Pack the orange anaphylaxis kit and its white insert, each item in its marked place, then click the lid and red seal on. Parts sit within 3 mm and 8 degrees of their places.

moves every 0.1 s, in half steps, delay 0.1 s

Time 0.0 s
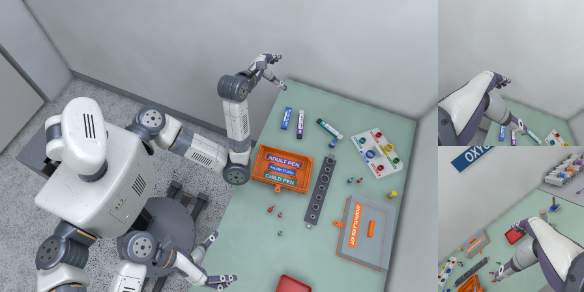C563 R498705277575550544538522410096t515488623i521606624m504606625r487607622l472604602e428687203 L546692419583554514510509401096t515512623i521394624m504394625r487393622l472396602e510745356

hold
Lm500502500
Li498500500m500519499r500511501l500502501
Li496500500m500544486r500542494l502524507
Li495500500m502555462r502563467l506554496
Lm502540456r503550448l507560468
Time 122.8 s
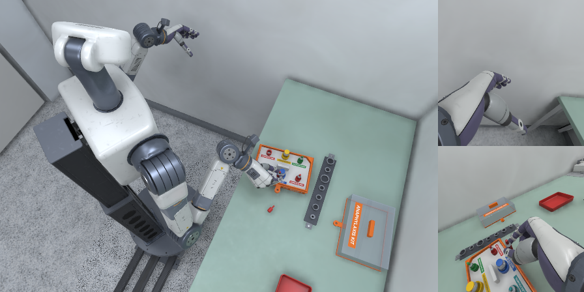C563 R548756358570564530539500408001t515536624i516559625m507544565r490542558l478541552e464767307 L467733495573567488483500401096t515512623i521394624m504394625r487393622l472396602e378763448

R491514614500478500500e517508557
R492518606500480500500e513504553
R493528584502484500500e512502531
R495542550502488500500t501508498i501492498m500501500e520498497
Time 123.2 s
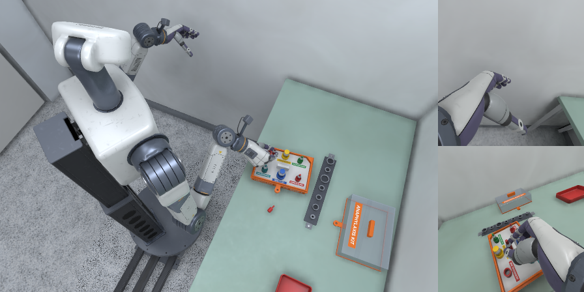C563 R546758381565564540553500415001t515536624i516559625m507544565r490542558l478541552e467768320 L467733495573567488483500401096t515512623i521394624m504394625r487393622l472396602e378763448

R499550522t501509497i501491497m500501499r500501499e518496475
R500548506500494500500t501506498i501494498e508496472
R498536502e497498482
R498518500m500500501r500499500
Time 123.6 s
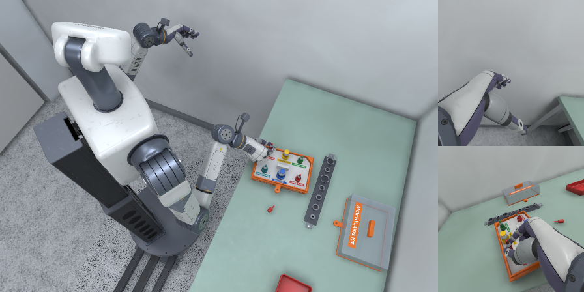C563 R546767389563564545558501418001t515536624i516559625m507545564r490543557l478541552e470768318 L467733495573567488483500401096t515512623i521394624m504394625r487393622l472396602e378763448

hold
hold
hold
R500502498500500502500
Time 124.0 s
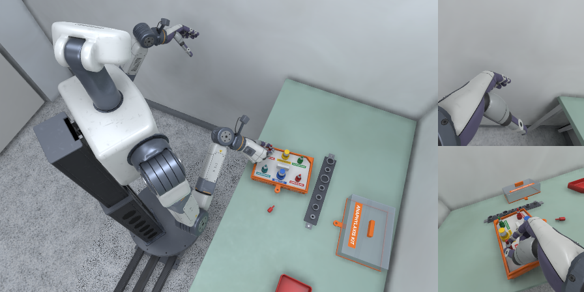C563 R545769389562564545558500419001t516536624i516559625m507545565r490542557l478541552e470768316 L467733495573567488483500401096t515512623i521394624m504394625r487393622l472396602e378763448

R500506498498500502500
R498510500
R498512500
R500516500
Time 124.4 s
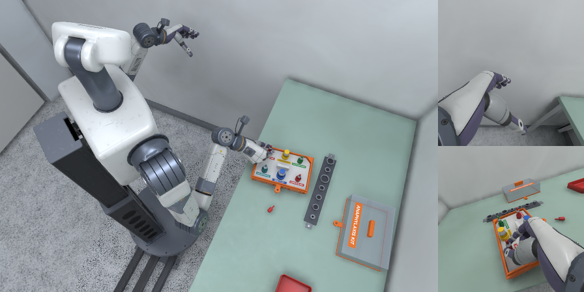C563 R545771389562565544558500419001t516536624i516559625m507545565r490542557l478541552e470768316 L467733495573567488483500401096t515512623i521394624m504394625r487393622l472396602e378763448

R500518500
R500518500
R500516500
R500510500
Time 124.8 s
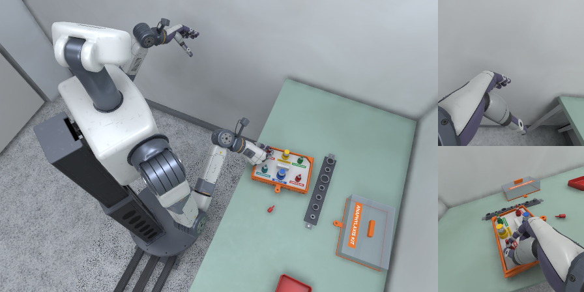C563 R545775389562565544558500419001t516536624i516559625m507545565r490542557l478541552e468768315 L467733495573567488483500401096t515512623i521394624m504394625r487393622l472396602e378763448

R500504500
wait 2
R500500500t500503499i500497499
Rt501500500i500499500
Rt500498500i500502500
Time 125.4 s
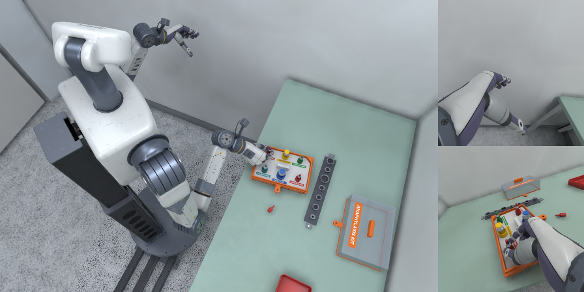C563 R545775389562565544558500419002t515536624i516560625m507545565r490542557l478541552e468768315 L467733495573567488483500401096t515512623i521394624m504394625r487393622l472396602e378763448

Rt500496500i500504500
Rt500496500i500504500
Rt500496500m500500501r500500501l500500501
Rm500501503r500499502
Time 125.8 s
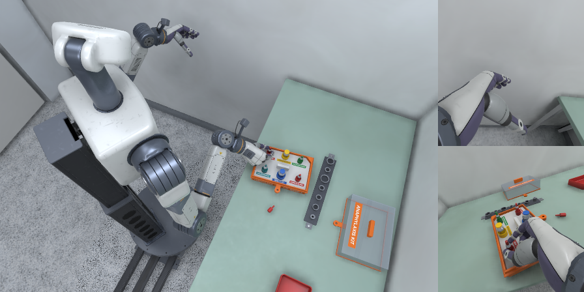C563 R545775389562565544558500419007t515532624i516563625m507545565r490542557l478541552e468768315 L467733495573567488483500401096t515512623i521394624m504394625r487393622l472396602e378763448

Ri499500500m499499506r500498506l500498505
R500494500i499500500
R500486500m500500503r500500504l500500503
R500474500t500499500m500500502r500500502l501500502
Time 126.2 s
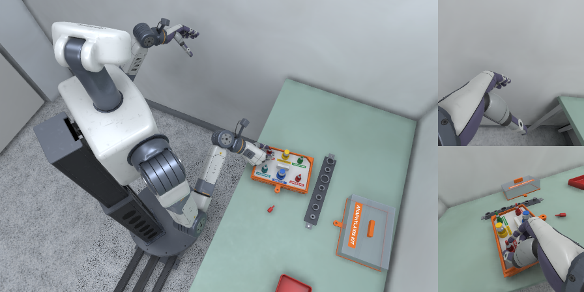C563 R545775388562565544558500419010t515530624i515565626m506544570r490540562l478539556e468768315 L467733495573567488483500401096t515512623i521394624m504394625r487393622l472396602e378763448

R500464500m500500502r500500502e512498505
R500462500r500500502l500500502
R500468500m500500502l500500502
R500478500
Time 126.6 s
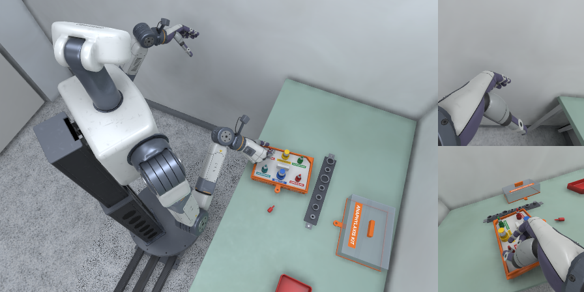C563 R545768388562565544558500419010t515529624i515565626m506544573r491540565l479539559e470768317 L467733495573567488483500401096t515512623i521394624m504394625r487393622l472396602e378763448

hold
hold
hold
R508478493500502500500
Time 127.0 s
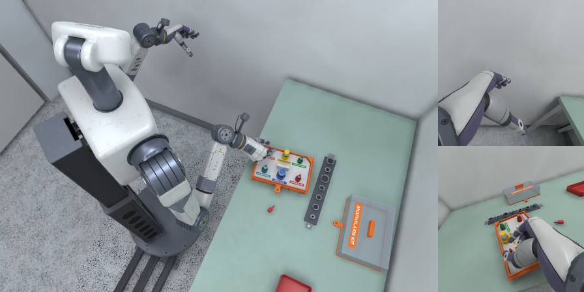C563 R545766388562565544558500419010t515529624i515565626m506544574r490540566l479539560e471768318 L467733495573567488483500401096t515512623i521394624m504394625r487393622l472396602e378763448

R521456481500506500500
R542454461500510502500e534496504
R562468444498514502500t500494500i500506500e541492492
R579478427498520502500t500482500i500518500e543490491
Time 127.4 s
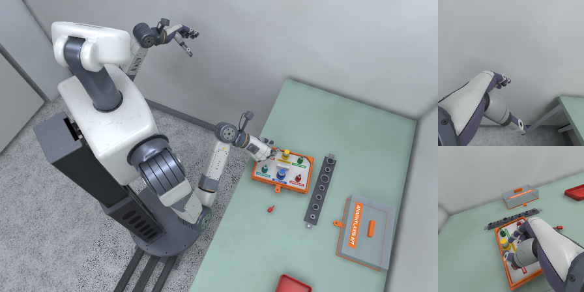C563 R549759384563565542555501417010t515529624i515565626m506544574r490540566l479539560e474767319 L466733495573567488483500401096t515512623i521394624m504394625r487393622l472396602e378763448

R587480419498526502500t500475500i500525500e542488497
R589482415498532504500e548488503
R589480417498534504500e552484509
R589482417498536504500e555482513
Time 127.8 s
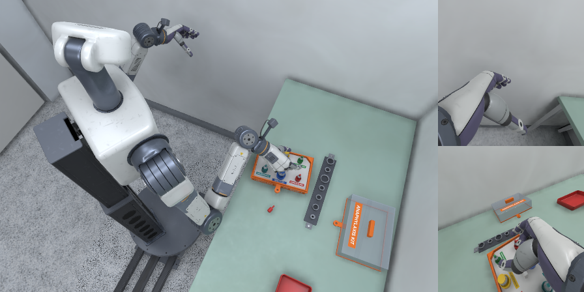C563 R569755366568567528537500407047t515505624i515590626m506544574r490540566l479539560e486764318 L467733495573567488483500401096t515512623i521394624m504394625r487393622l472396602e378763448

R591482417498538504500i500501500e559478518
R591488417500538506500e561476518
R591492415500538506500e563472518
R591500415500538504500e563468516
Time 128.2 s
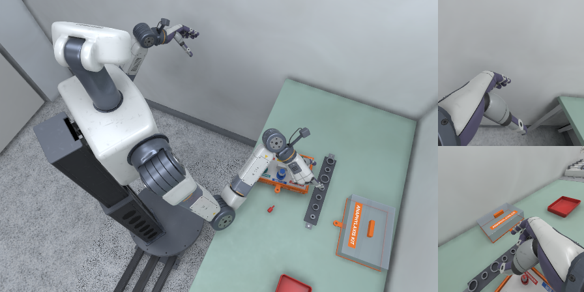C563 R585752350571570511516500401050t515503624i515591626m506544574r490540566l479539560e495761321 L467733495573567488483500401096t515512623i521394624m504394625r487393622l472396602e378763448

R591504417498538504500e563462516
R591506415500536504500e565456514
R591506417500532504500e567450514
R593506416500530504500e569444512
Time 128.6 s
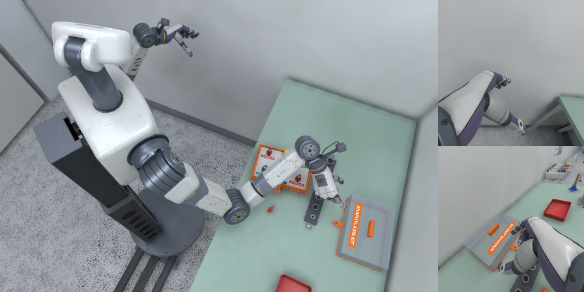C563 R604752332569572493489500401050t515503624i515591626m506544574r490540566l479539560e508753324 L467733495573567488483500401096t515512623i521394624m504394625r487393622l472396602e378763448

R591506417500528504500e570436510
R581510427500522502500
R568516438500516500500
R545528459500510500500
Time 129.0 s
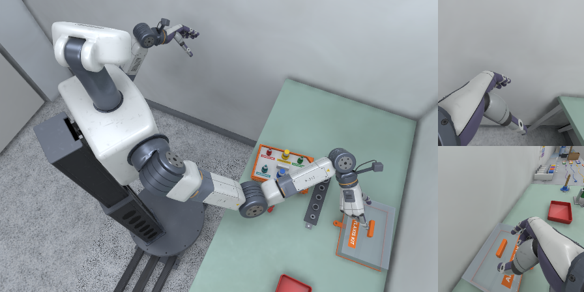C563 R624755314564574479469500405050t515503624i515591626m506544574r490540566l479539560e525738327 L467733495573567488483500401096t515512623i521394624m504394625r487393622l472396602e378763448

R523532477
R510524493500502500500
hold
hold
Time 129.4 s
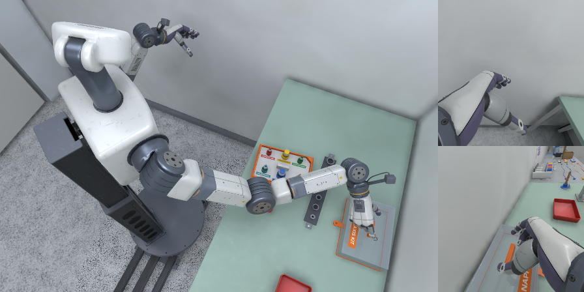C563 R628760309562575477465500406050t515503624i515591626m506544574r490540566l479539560e527735328 L467733495573567488483500401096t515512623i521394624m504394625r487393622l472396602e378763448

hold
R498522502
R498542504498500500500
R500548502
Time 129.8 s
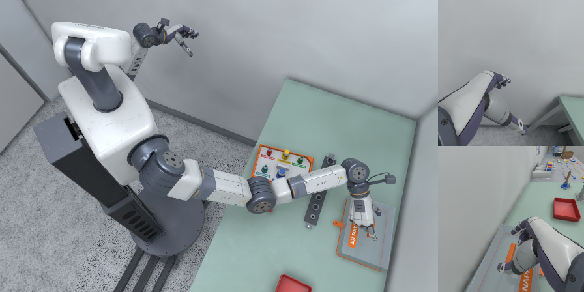C563 R628762309563574477465500406050t515503624i515591626m506544574r490540566l479539560e526736328 L466733495573567488483500401096t515512623i521394624m504394625r487393622l472396602e378763448

R500540500
R500528500
R500518500t500506500i500496500
R500510500
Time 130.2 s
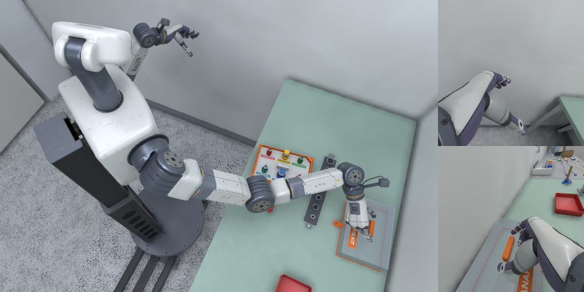C563 R628769309563574476465499406050t515503624i515591626m506544574r490540566l479539560e526736329 L467733495573567488483500401096t515512623i521394624m504394625r487393622l472396602e378763448

Rt500506500i500496500
Rt500505500i500496500
Rt500505500i500496500
Rt500505500i500496500
